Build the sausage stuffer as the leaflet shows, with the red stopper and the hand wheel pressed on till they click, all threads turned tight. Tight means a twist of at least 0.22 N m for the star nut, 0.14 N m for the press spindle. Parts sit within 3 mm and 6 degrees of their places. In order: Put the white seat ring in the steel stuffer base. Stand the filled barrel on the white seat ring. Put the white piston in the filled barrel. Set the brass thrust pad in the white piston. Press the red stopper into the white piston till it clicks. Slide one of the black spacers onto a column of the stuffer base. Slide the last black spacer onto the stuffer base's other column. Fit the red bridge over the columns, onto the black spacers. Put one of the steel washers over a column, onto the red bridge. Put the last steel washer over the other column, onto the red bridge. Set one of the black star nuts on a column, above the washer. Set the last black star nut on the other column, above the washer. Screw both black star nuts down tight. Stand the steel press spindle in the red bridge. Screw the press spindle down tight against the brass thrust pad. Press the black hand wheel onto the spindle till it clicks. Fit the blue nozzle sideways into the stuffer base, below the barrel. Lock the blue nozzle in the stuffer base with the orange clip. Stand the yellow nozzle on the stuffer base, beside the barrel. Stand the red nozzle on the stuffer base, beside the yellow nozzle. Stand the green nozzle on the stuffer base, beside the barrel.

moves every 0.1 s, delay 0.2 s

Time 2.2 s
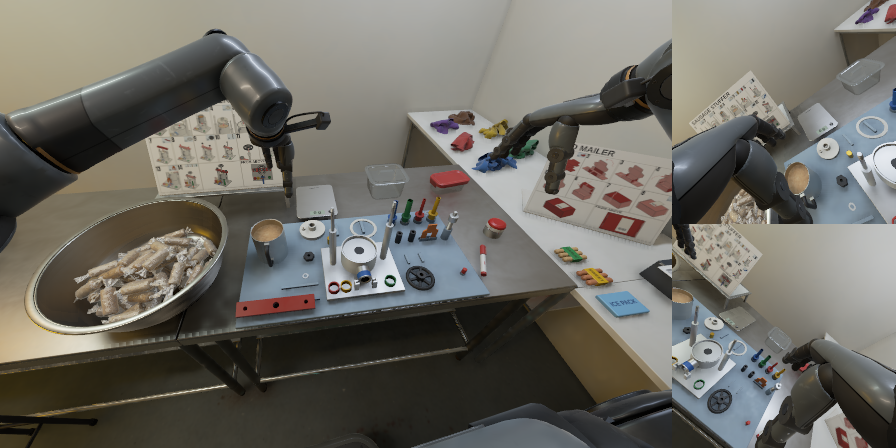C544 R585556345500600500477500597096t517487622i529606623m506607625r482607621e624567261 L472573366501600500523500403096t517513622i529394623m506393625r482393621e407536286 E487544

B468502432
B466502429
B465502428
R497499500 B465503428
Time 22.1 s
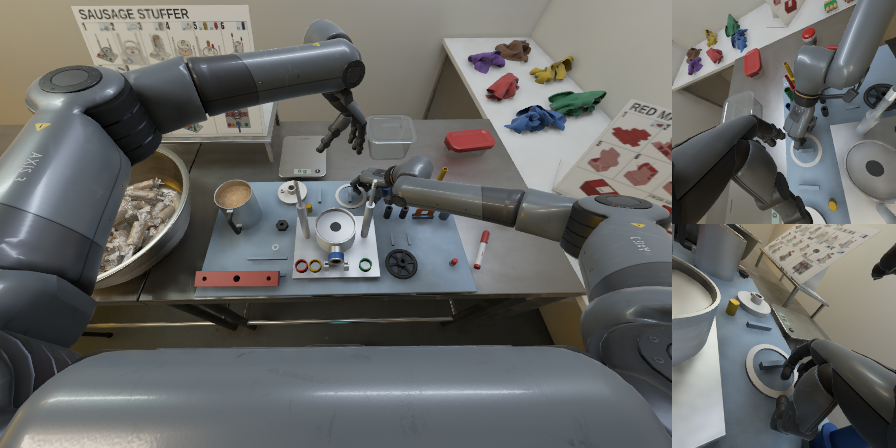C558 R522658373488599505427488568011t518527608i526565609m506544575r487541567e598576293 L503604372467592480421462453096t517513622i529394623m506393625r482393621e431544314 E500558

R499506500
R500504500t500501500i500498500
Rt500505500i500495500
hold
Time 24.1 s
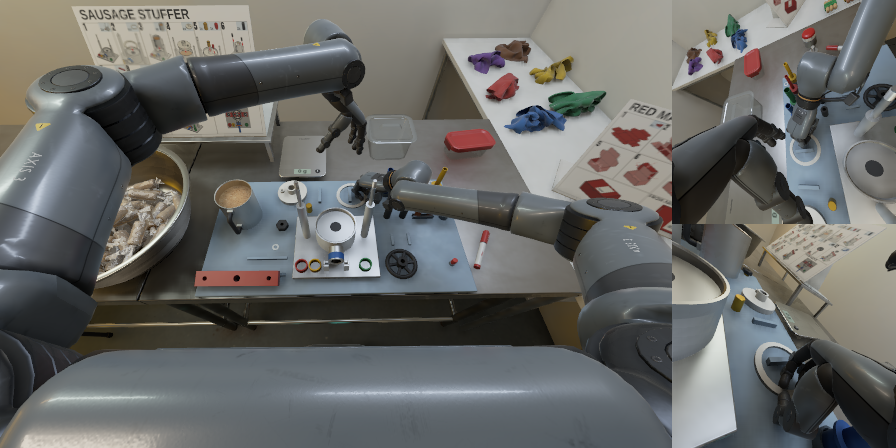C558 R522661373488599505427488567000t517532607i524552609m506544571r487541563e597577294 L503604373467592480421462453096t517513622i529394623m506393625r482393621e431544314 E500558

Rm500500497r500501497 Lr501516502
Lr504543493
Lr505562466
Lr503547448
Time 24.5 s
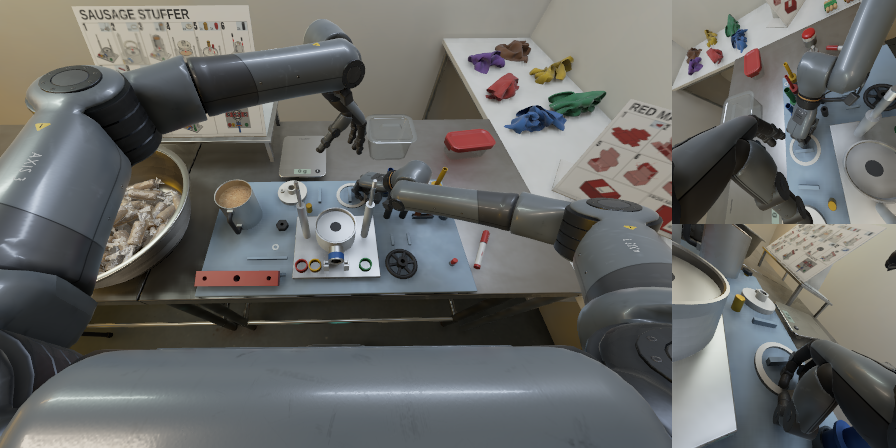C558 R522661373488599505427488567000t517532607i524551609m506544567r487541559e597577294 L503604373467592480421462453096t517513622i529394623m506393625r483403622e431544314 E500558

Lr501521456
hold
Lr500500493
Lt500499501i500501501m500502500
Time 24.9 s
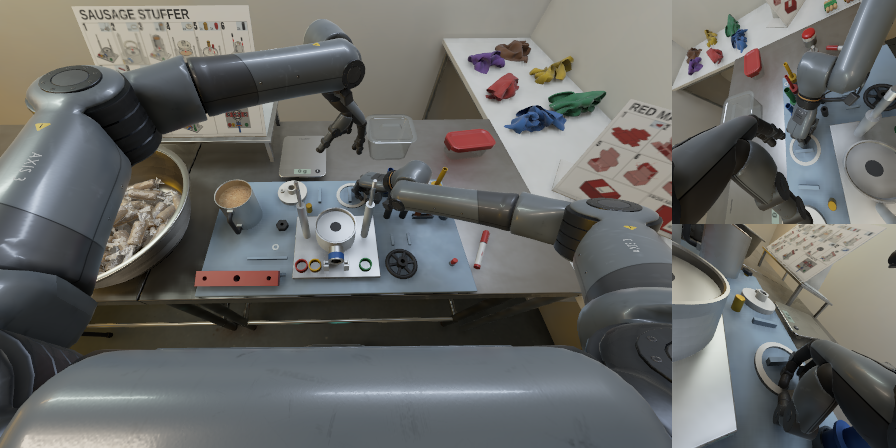C558 R522661373488599505427488567000t517532607i524551609m506544566r487542558e598577294 L503604373467592480421462453096t517513622i529394623m506393625r487460571e431544314 E500558

R500497501 L497501500t500493502i499507501m500507500
R500491501 L493502500t500489502i499511501m500512500
R500487501500499500500 L488504499t500490501i499514500m500512500
R500487499500498500500 L485505498t500489500i499512500m500512500
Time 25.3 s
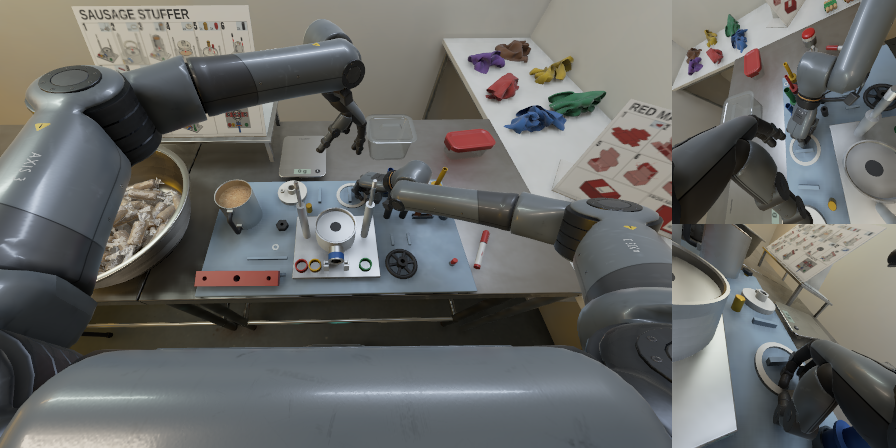C558 R522660373488599505427488567000t517533607i524551609m506544566r487542558e598576293 L502604372467592480421461453094t517509623i529399625m506398625r487460567e430544313 E500558

R500484499500494499500 L481506496t500490500i499512500m500512500
R500480499499489499500 L479506496500499501500t500489500i499513500m500512500
R499474499499485499500 L476507496t500488500i499512500m500512500
R497471498499482498500 L474508497t500489500i499512500m500512500
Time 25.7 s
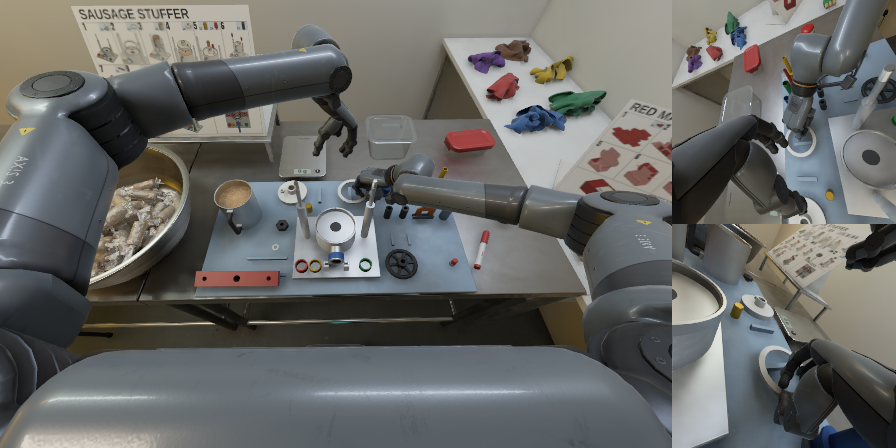C558 R522654373489599504422489562000t517533607i524551609m506544566r487542558e599568296 L495606371467592480421461453064t517495624i527416625m506414625r487460567e423545312 E500558

R493469495500481498500 L474507496t500490500i499510500m500512500e480498493
R490469491500480499500 L474507495t500491500i500505500m500505500
R489471488499480499500 L474507495t500491500i500503500m500505500
R488474486499480498500e495490506 L474507496t500493499i500505499m500505499r500500499
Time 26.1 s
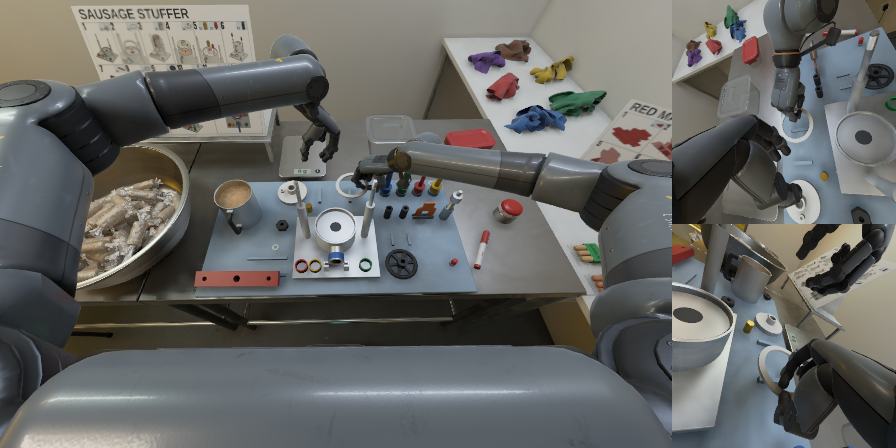C558 R521642371491600502409491541000t517533607i524551609m506544566r487542558e599561298 L484609370466592480421461452036t517482624i526430625m506429625r487460567e415545308 E500558

R486478483500481498500 L474507497t500500499i500501500m500501500
R485480481500481498500 L474508496t500498500i500501500m500501500
R484485477500481498500 L474508496t501485497i500506499m500506498r500500498
R484490475500481498500t502504499i500495497m500500499 L474507496t500498500i500499500m500501500r500500501
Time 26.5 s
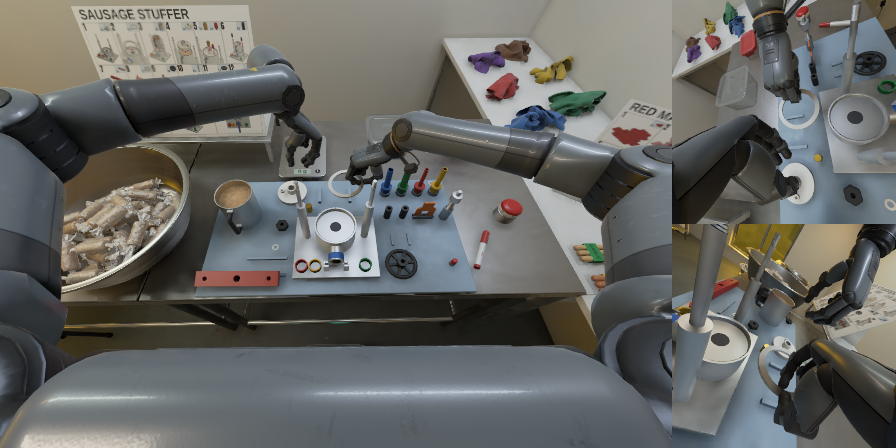C558 R516632365493600499401494513000t517533607i524551609m506544566r487542558e598558300 L473613368466592480421461452027t517476623i525433624m506432624r487460566e407546304 E500558

R486499473500481498500 L474508496r500500501
R488505473500481499500 L475508497
R490512475500481499500e492506504 L474508497
R491516477501482499500e491505505 L475508496
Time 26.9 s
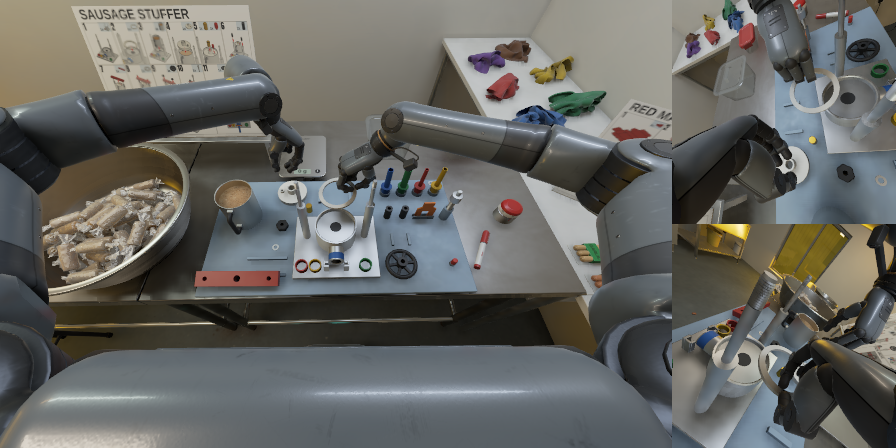C558 R510628355496600499401496488000t517533608i524551609m506544566r487542558e596558302 L463616367466592480421461452021t517471623i525434624m506434624r487460567e401546300 E500558

R493516483501485499500 L475509496
R496513489500489499500 L475509497
R499508495500494499500 L475509497
L477508497
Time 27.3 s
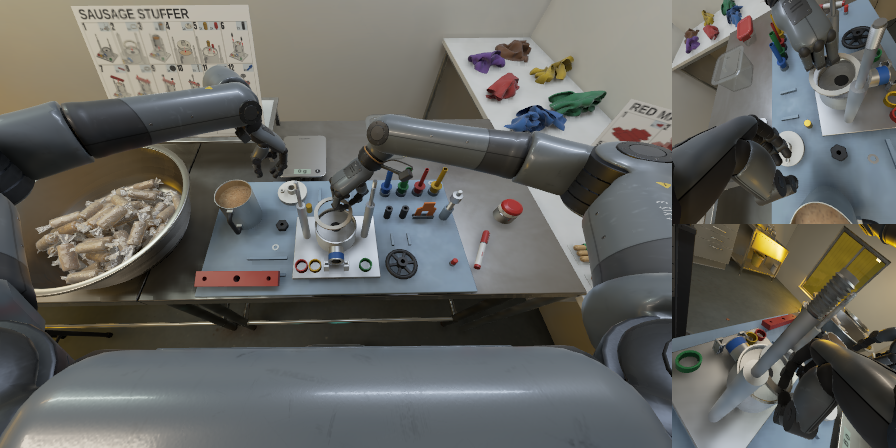C558 R506635345498600500408498461000t517533608i524551609m506544565r487542558e592562304 L451620365466592480421461452025t517474623i525432624m506433624r487460567e395547294 E500558

L481508497e493497493
R500500500 L485507498
L489506498
L493506498
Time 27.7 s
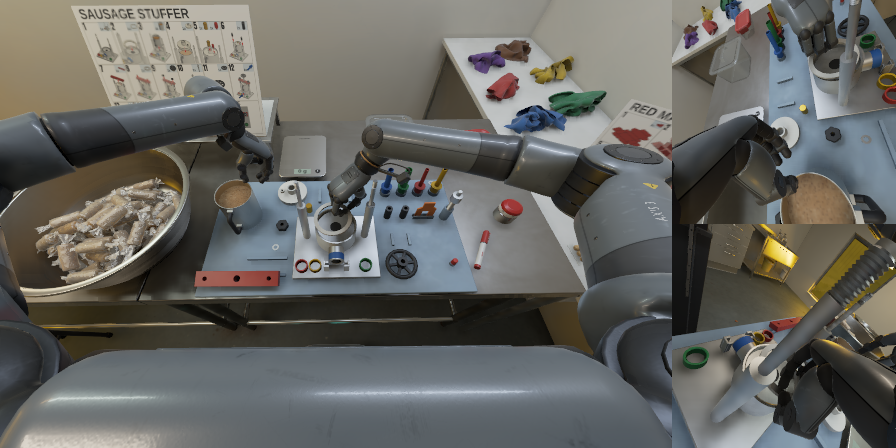C558 R506636345499600499410499457000t517533608i524551609m506544565r487542558e591562304 L442623364466592480421461452025t517474623i525432624m506433624r487460567e392547291 E500558

L496504499
hold
hold
hold
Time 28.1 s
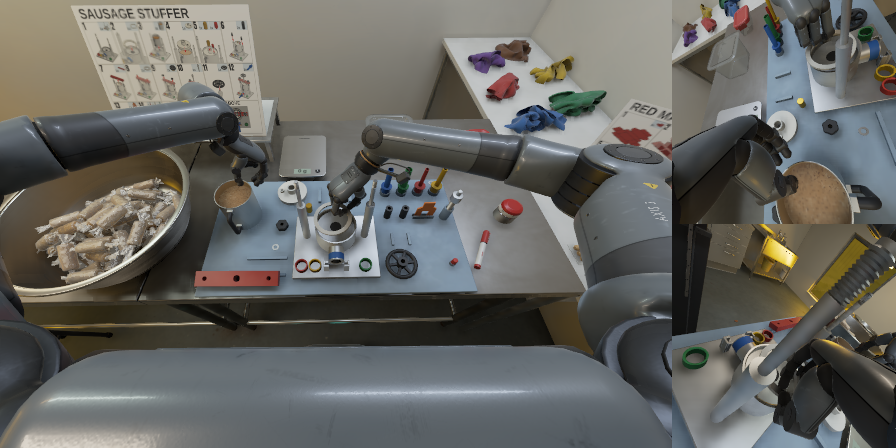C558 R506636345499600499409499458000t517533608i524551609m506544565r487542558e591562304 L439626363466592480421461452025t517474623i525432624m506433624r487460567e391547290 E500558

R501500499
R502500497
R503500496501500500500
R503500496
R503500496501500499500
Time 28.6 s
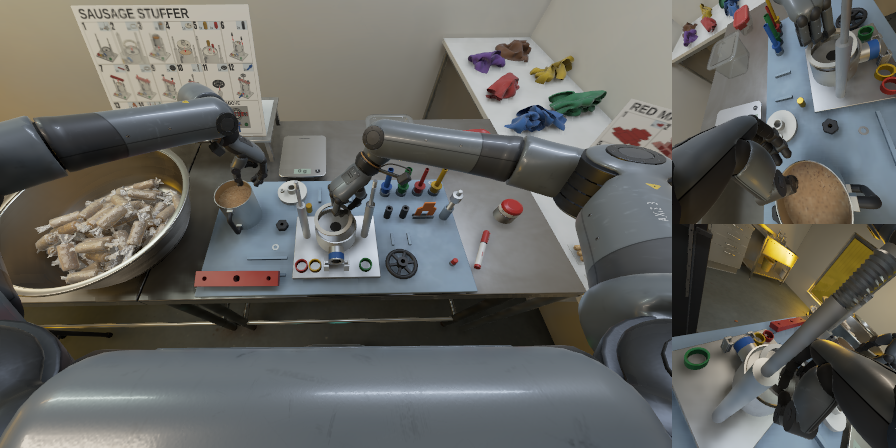C558 R506636344499600500409499458000t517533608i524551609m506544565r487542558e592562303 L439626363466592480421461452025t517474623i525432624m506433624r487460567e391547290 E500558

R503501497502500499500
R503501497
R502503498
R500505499
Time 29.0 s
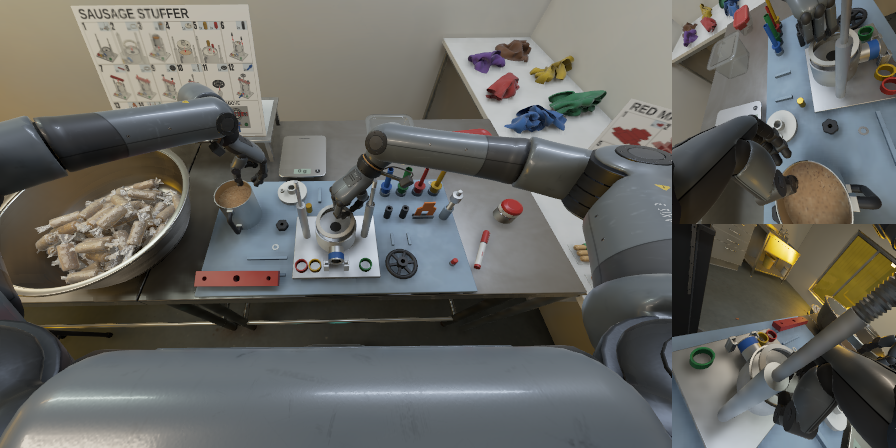C558 R507636343500600502409501458000t517533608i524551609m506544565r487542558e594561302 L439626363466592480421461452025t517474623i525432624m506433624r487460567e391547290 E500558

R499506500
R500505500
R500504500
R500504500
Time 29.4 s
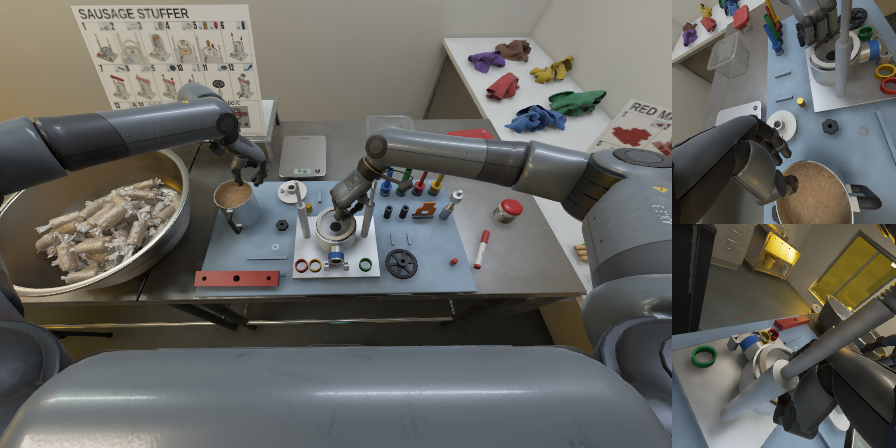C558 R508639342500600502409501458000t517533608i524551609m506544565r487542558e594562302 L439626363466592480421461452025t517474623i525432624m506433624r487460567e391547290 E500558

R500504500
R500504500
R500503500
R500502499
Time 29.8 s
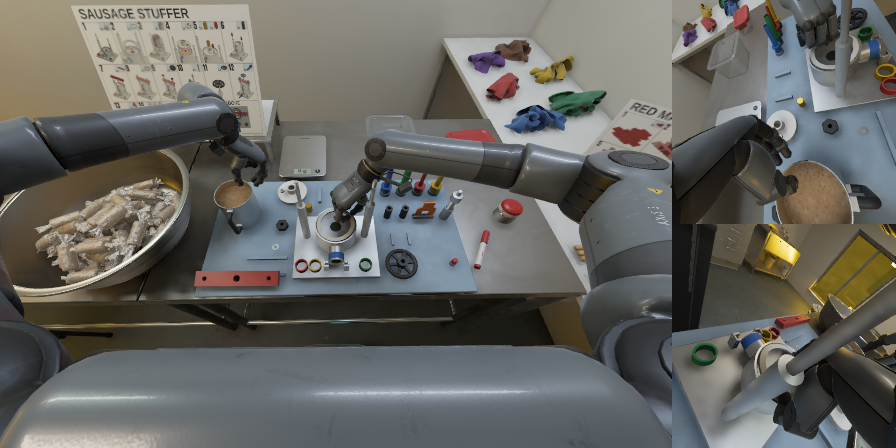C558 R508640342500600502409501458000t517533608i524551609m506544565r487542558e594563302 L439625363466592480421461452025t517474623i525432624m506433624r487460567e391547290 E500558

hold
hold
hold
Rt502503499i500497498 L500508500
R500499500t500501500i500499500 L501517500500499499500t500498500i500502500m500502500
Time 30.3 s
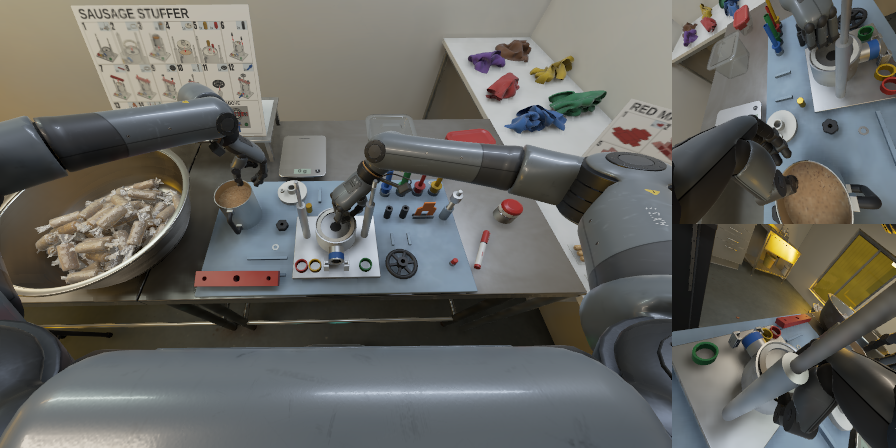C558 R508641342500600502409501458000t517533608i524551609m506544565r487542558e593564302 L439625363466592480421461452025t517474623i525432624m506433624r487460567e391547290 E500558

Rt500499500i500501500 L500521500t500496500i500504500m500505500
R500498500t499498500i500502500 L500517501
R500492500t500497500i500503500 L500510500t500497500i500504500m500505500
R501486500t500494500i501511500m500499504r500499503 L500503499t500497500i500504500m500505500
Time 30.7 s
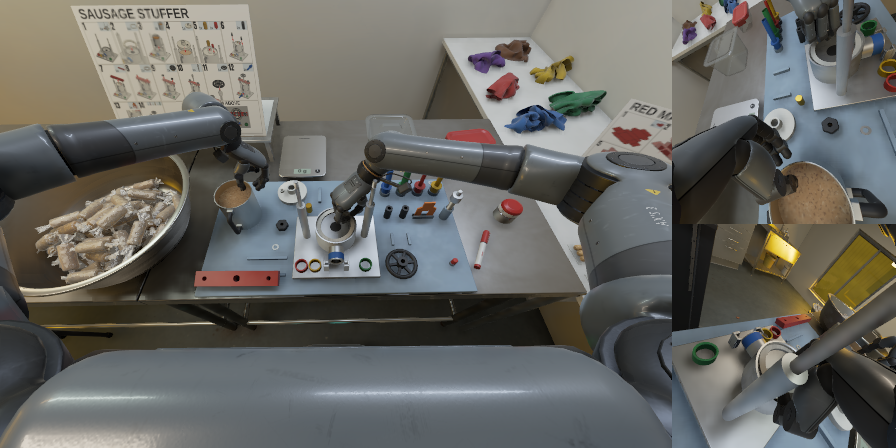C558 R508641342500600502409501458000t517532608i524552609m506544565r487542558e594563302 L439632364467592480422461452019t517471623i525435624m506436624r487460567e392551291 E500558

R501489500i501511500m500500506r500499505 L501500499500500500500i500504500m500505500
Rt500498500m500500506r500499506 Lt500497500i500504500m500505500
Rt500501500m500500505r500499505 Lt500497500i500504500m500505500
Rt500502500m500500504 Lt500497500i500505500m500505500
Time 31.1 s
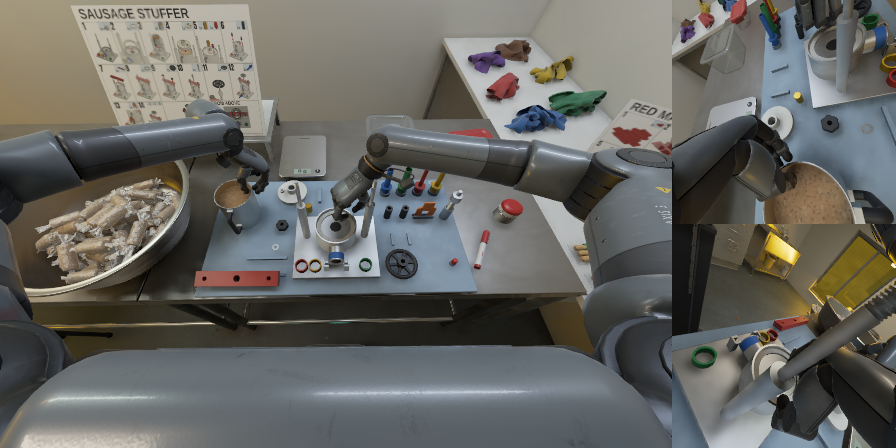C558 R508637342500600502409501458009t517527608i525562609m506544570r487541562e594562302 L439634363467592480422461452011t517468623i525439624m506442625r487460567e392551291 E500558

Rr500500502 Lt500497500i500505500m500500499
Lt500497500i500505500m500499499
Lt500497501i500505500
Lt499497500i500500499
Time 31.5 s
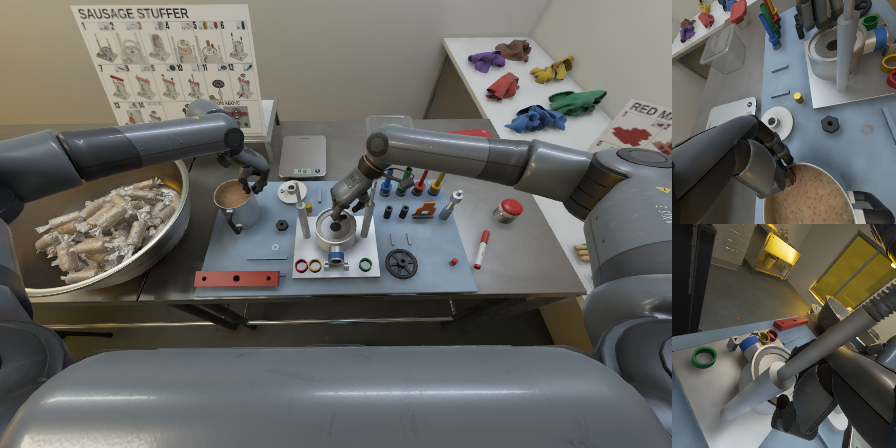C558 R508637342500600502409501458009t517528608i525564609m506544574r487540566e594562302 L439634363467592480422461452004t517465623i524444625m506445625r487460567e392551291 E500558

L499500500t500496500i500500499
Lt501491497i499507498m500503499
Lt503475489i499517494m500511494r500500497
Lt506462477i498526488m500519489
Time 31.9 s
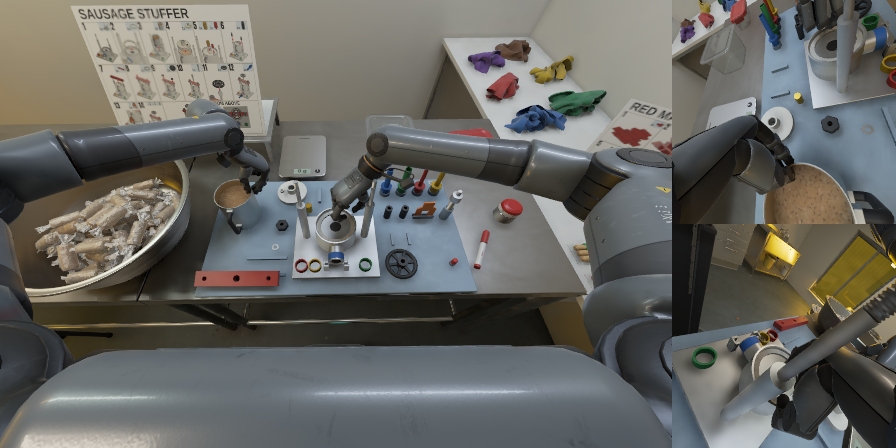C558 R508637342500600502409501458008t517529608i525564609m506544575r487540566e594562302 L439634364467592480422461452001t517462624i524444625m506444624r487460567e392551291 E500558

R503499504500498499500 L500495500t507459473i498527485m500520487r500500497
R509497511500495500500 L500487500i498527486m500520488r500500497
R517495520500490500500 L503478502t508460474r500500497
R527494528500486500500e487496509 L509471503m500521487r500500497
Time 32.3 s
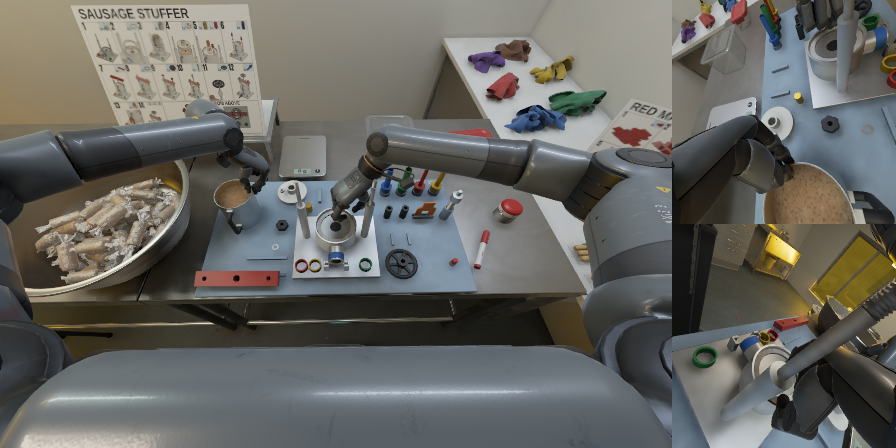C558 R509637343501600502410501456008t517529608i525564609m506544575r487540566e594562302 L439633363468592479421462452000t516459623i524447625m506445624r487460563e391551290 E500558

R536494529500484500500 L520468505r500500497
R543496524500483500500 L531472508
R546499512500483500500 L538478510r500499497
R548503498500482500500 L541484510e524497522
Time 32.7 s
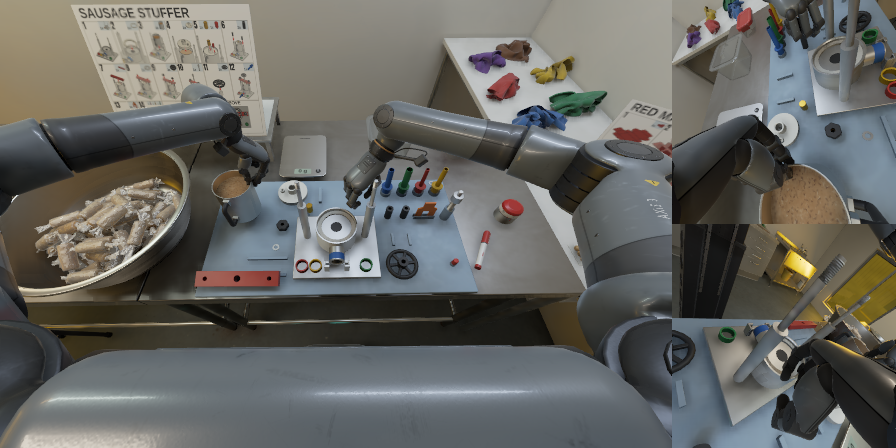C558 R522635355500600502421501438008t517529608i525564609m506544575r487540566e590561305 L444623365468593480421463451000t515459622i524447625m506445624r487460560e394548293 E500558

R548506484500482499500 L543486510e526497521
R544506473500482499500 L543486509t510460474r500499499e527498520
R542506467500482499500 L542485507e527498518
R540506465499483499500 L541484506e528498517
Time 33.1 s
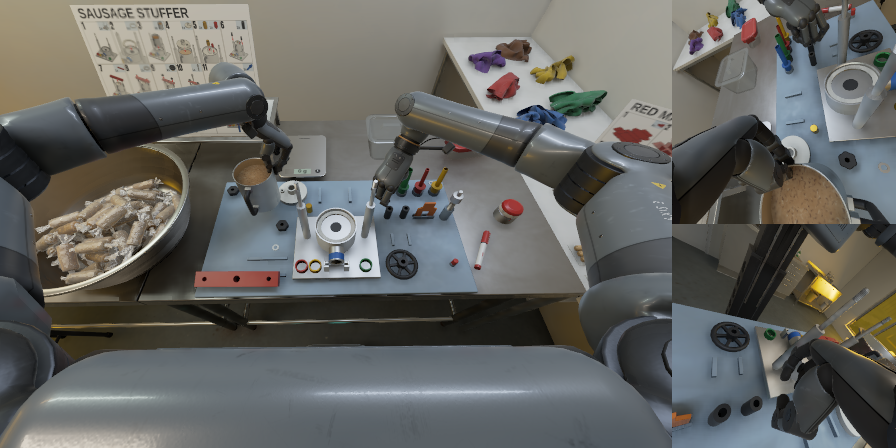C558 R539637354500600502438501422008t517529608i525564609m506544575r487540566e593561302 L459619369468593480421462451000t515459623i524447625m506445624r487459557e401548299 E500558

R539504465499483500500 L542481506e528495515
R538504463499482500500 L541482504e530495515
R538503463500482499500 L542481501e529493513
R538502464500482499500e522485476 L542480498e528491512
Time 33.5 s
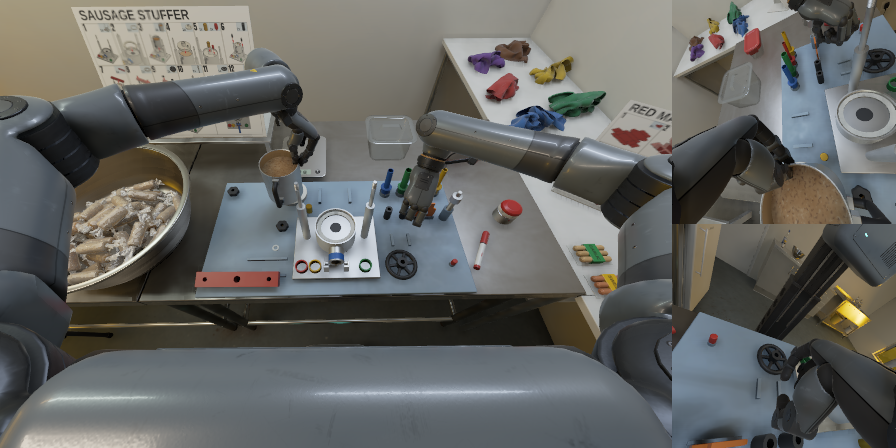C558 R556639341500600501460501408008t517529608i525564609m506544575r487540566e605559294 L476614373468593480421463451000t516459623i524447625m506445624r487458557e412547306 E500558

R537502464499483500500 L541482492e525493509
R535501465499484500500 L539484487e520493508
R530501469500486499500 L535489479e514496503
R522500477500489499500 L530492471e507495501
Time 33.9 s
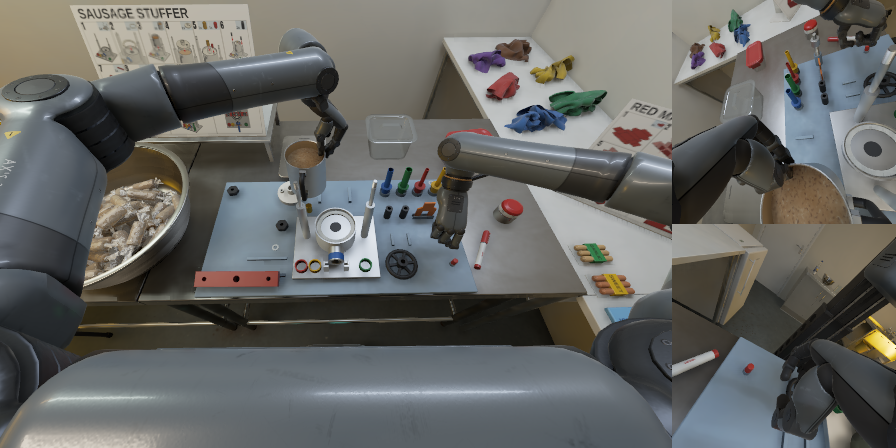C558 R574640324499600501488501401008t517529608i525564609m506544575r487540566e616552281 L496606372469593480421463451000t516459623i524447625m506445624r487458557e425544312 E500558

R513500486500493500500 L522497464e499494499
L516502460e494498498
R500499498 L510506461e491499497
L507507465499501501500e493500498
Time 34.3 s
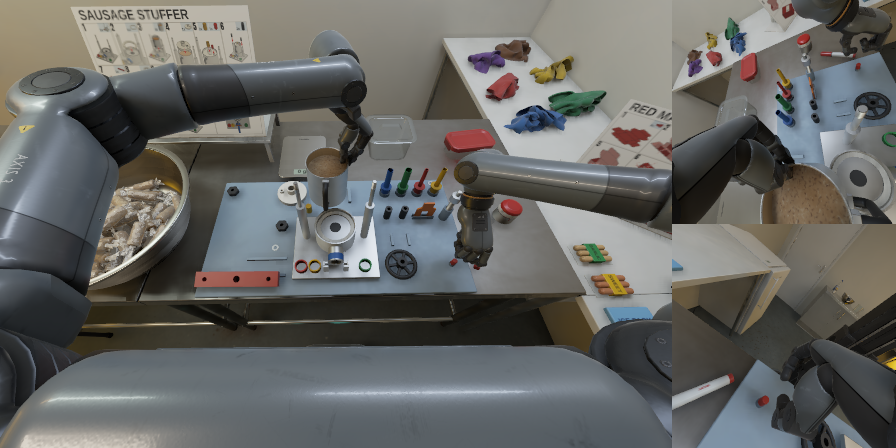C558 R582641316499600501502501400008t517529608i525564609m506544575r487540566e619549276 L507605361469593480421463451000t516459623i524447625m506445624r487458557e426544312 E500558

L504507472e493501499
L502507479e496501500
L501505487e498500500
hold
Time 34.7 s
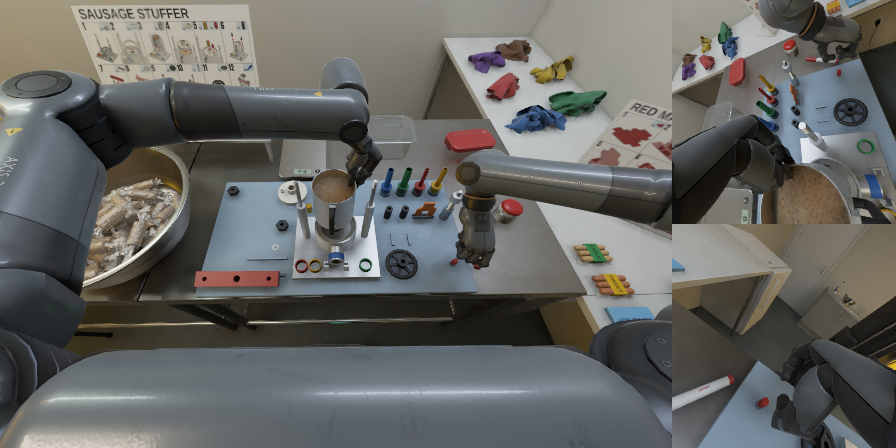C558 R582641315500600501503501400008t517529608i525564609m506544575r487540566e620549276 L511609345469593481420464452000t516459623i524447625m506445624r487458557e422545311 E500558

hold
hold
Lt511460474i498527485m500522486r500499500
hold
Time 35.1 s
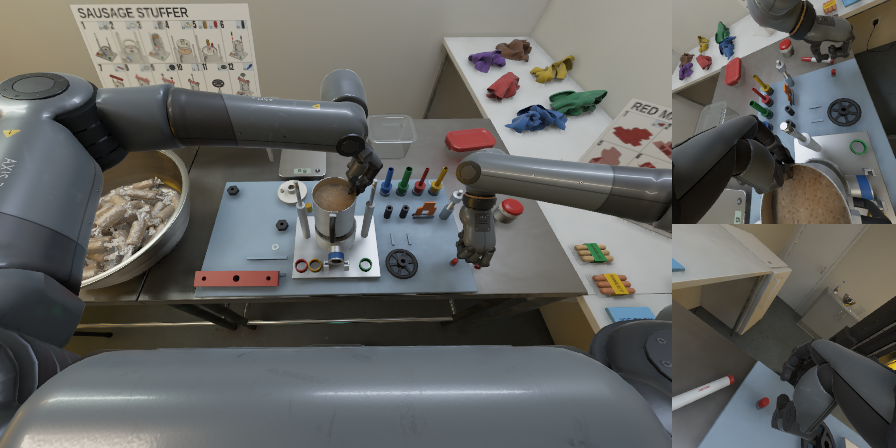C558 R582640315500600501503501400008t517529608i525564609m506544575r487540566e620549275 L511610344469593481420463452000t516459623i524447625m506445624r487458557e422544311 E500558

hold
R500499498 L501497498
hold
L500496498
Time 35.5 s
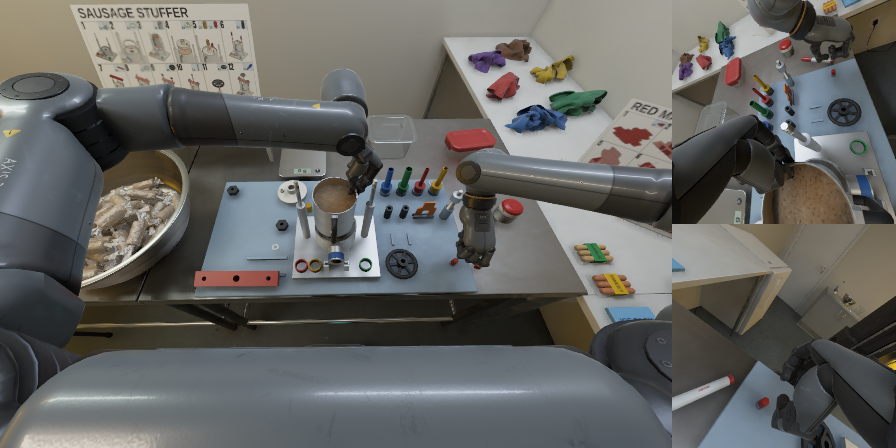C558 R582640316500600501503501400008t517529608i525564609m506544575r487540566e620549276 L511610344469593481420463452000t517459623i524447625m506445624r486457557e422544311 E500558

L500496499
hold
R500500499
L500497500498499500500
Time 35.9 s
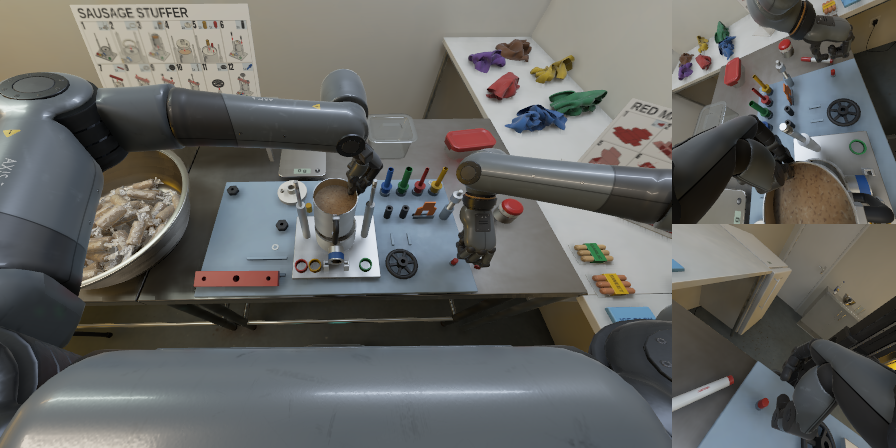C558 R582640315500600501503501400008t517529608i525564609m506544575r487540566e620548275 L511610343469593481420463452000t518459623i524447625m506446624r486457557e422544311 E500558

L500498501496499498500
L500500501
L500502500
L500502498
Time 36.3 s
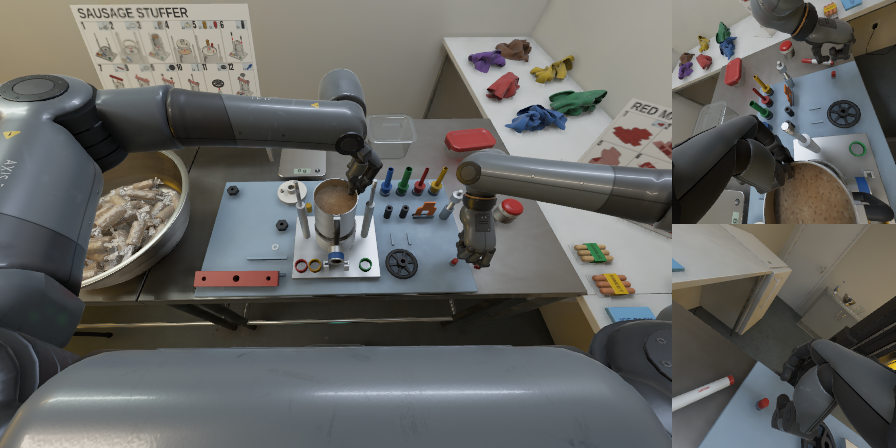C558 R582640315500600501503501400008t517529608i525564609m506544575r487540566e620548275 L511611344471593478420464452000t518459623i524447625m506446624r486457557e421545310 E500558

L500502498
L500501499
L500501499
L500501499t508460475m500520487
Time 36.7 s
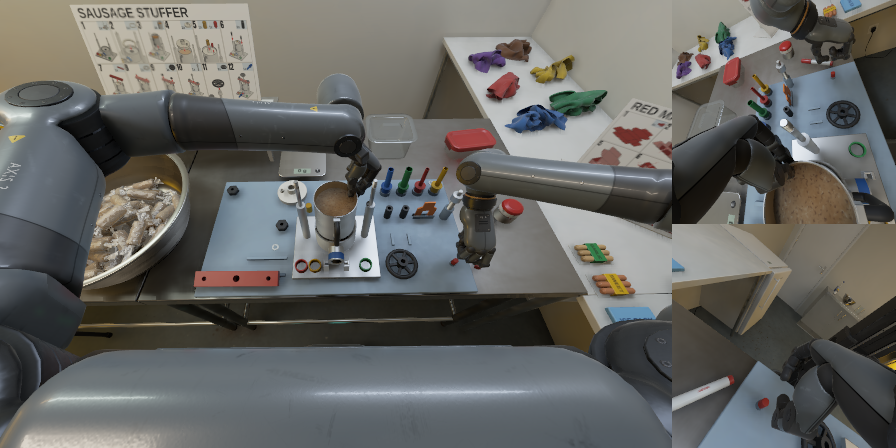C558 R582640315500600501503501400008t517529608i525564609m506544575r487540566e620548275 L511613344472593478420464452000t518459623i524447625m506446624r486457557e421547310 E500558

L501501499
L501500499
L500500499
L499501499
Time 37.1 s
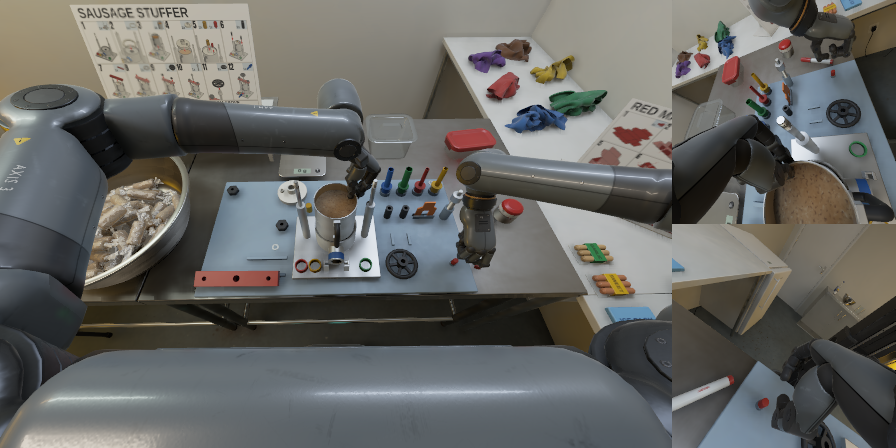C558 R583640315500600501503501400008t517529608i525564609m506544575r487540566e620548275 L511615344472593478420464452000t518459623i524447625m506446623r486457557e421548310 E500558

hold
hold
L500497499
hold
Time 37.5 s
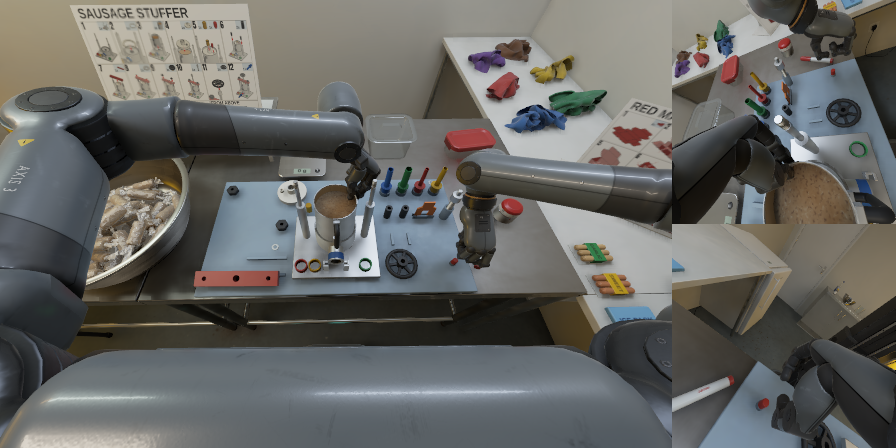C558 R583640315500600501503501400008t517529608i525564609m506544575r487540566e620549275 L511616344472593478420464452000t517460623i524447625m506446624r486457557e421548310 E500558

hold
hold
hold
hold
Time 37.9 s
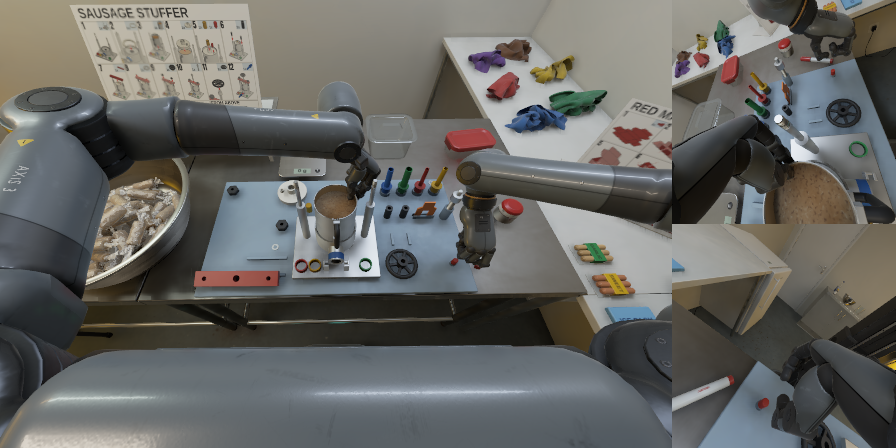C558 R583640315500600501503501400008t517529608i525564609m506544575r487540566e620548275 L511616344472593478420464452000t517459623i524447625m506446624r486457557e421548310 E500558

L500499499500500500500t505472486i498519491m500514492
Lt501493498i500505499m500503499
L499498499t500501500i500499500m500499500
Lt500501500i500499500m500498500
Lt500501500i500498500m500498500
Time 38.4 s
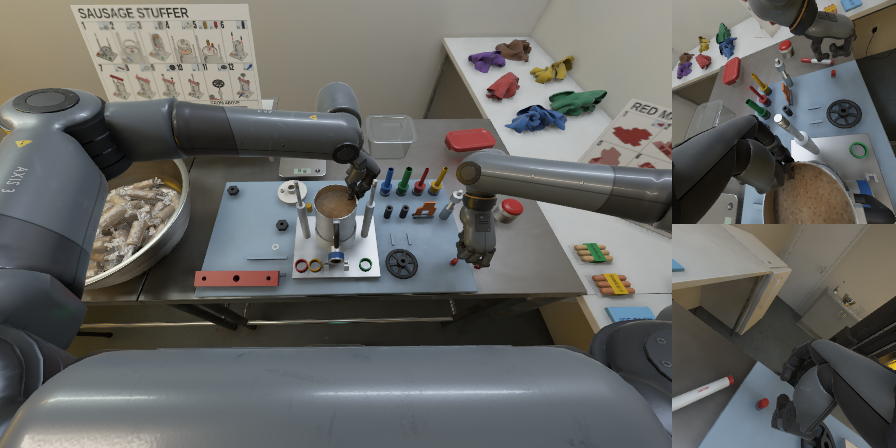C558 R583640315500600501503501400008t517529608i525564609m506544575r487540566e620549276 L511616344473594478419466452000t517461623i524445626m506446624r486457557e421548311 E500558

L500498500t500502500i500499499m500497500
L500489499t500507500i501489500m500493500r500501502
L498479501500499500500t500503500i500496499m500497500r500502504
L491477509501496499500t500507500i501494499m500493500r500501505
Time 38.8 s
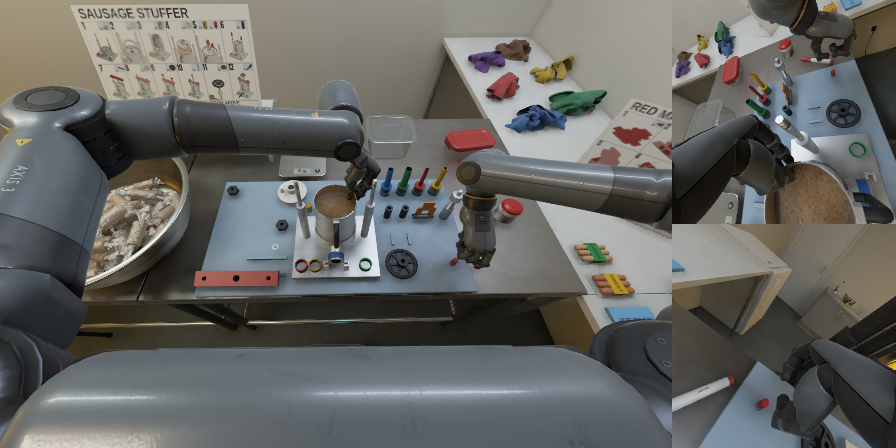C558 R583640315500600501503501400008t517529608i525564609m506544575r487540566e620549276 L511614344472593478420464452006t517464623i525441625m506441624r486457557e421547311 E500558

L483481519502491497500t500510500i501493499m500489501r500501505
L473487530504487496500t500515500i501487500m500484501r500501505
L465493537505484496500t500512500i501488500r500501504
L461502538505482496500t500508500m500495500r500501503
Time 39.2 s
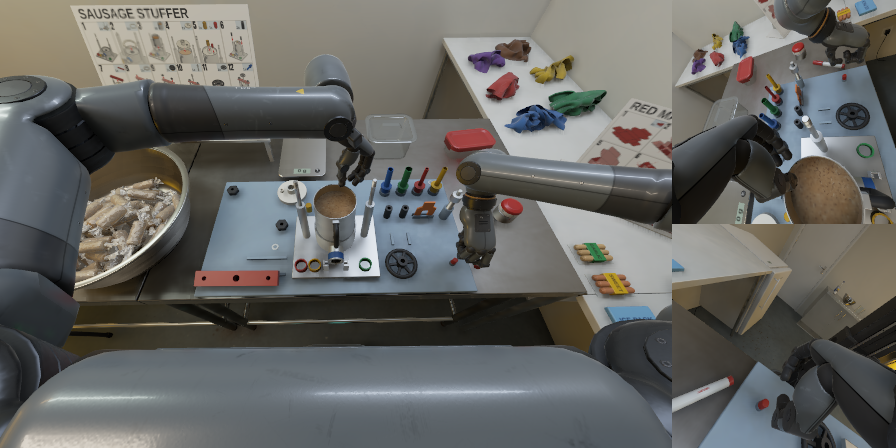C558 R582640315500600501503501400008t517529608i525564609m506544575r487540566e619549276 L506606349477595478423468444024t517473623i525433625m506432624r487459563e417544309 E500558

L460510536506482496500m500499500r500500502e478502488
L458519530506482496500
L457524524507482496500
L455526521507482497500
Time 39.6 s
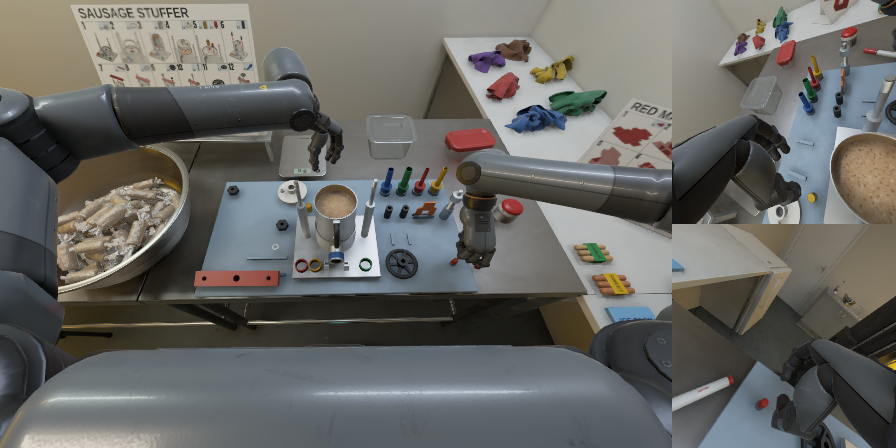C558 R583640315500600501503501400008t517529608i525564609m506544575r487540566e620549276 L488609366489598482441479422043t517483623i526424625m506424625r487460567e406546303 E500558

L455525520507483498500
L461532518507483498500
L470541514507482499500
L481548509507483499500
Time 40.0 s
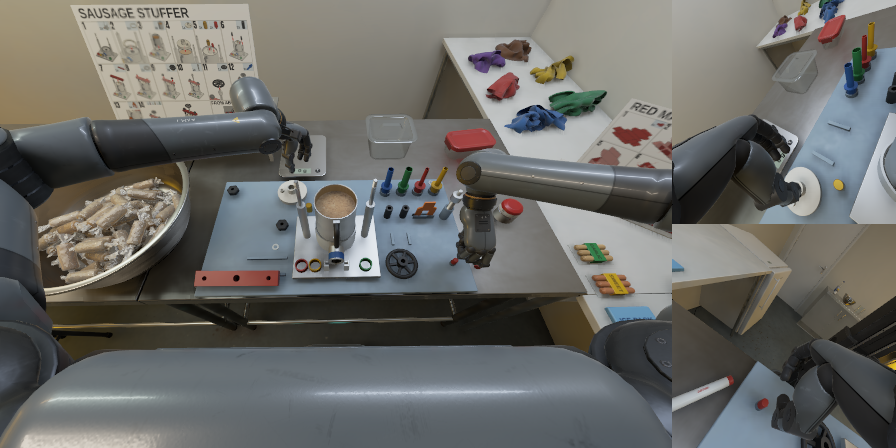C558 R583640315500600501503501400008t517529608i525564609m506544575r487540566e620549276 L469621376497599490463490408043t517483623i526424625m506424625r487460567e397552296 E500558

L489549504507484499500e503532495
L495541501506487500500
L499528500505491500500
L501515499503495500500
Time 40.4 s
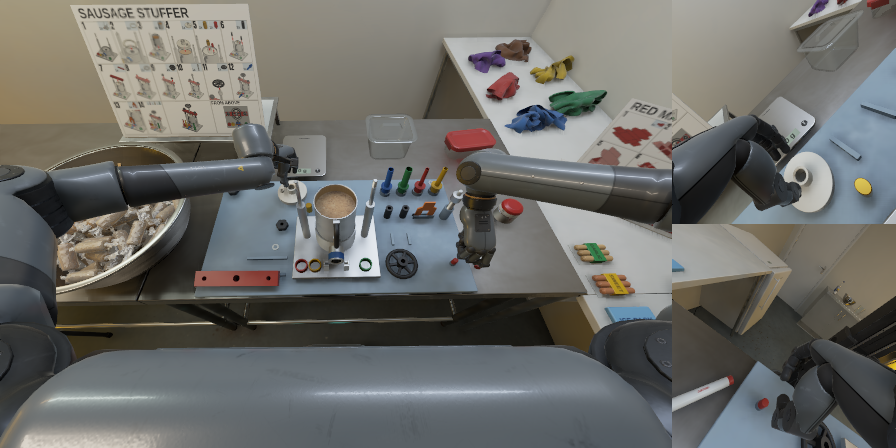C558 R583640315500600501503501400008t517529608i525564609m506544575r487540566e620548276 L463640379500600498486498401043t517483623i526424625m506424625r487460567e398565294 E500558

hold
hold
hold
hold
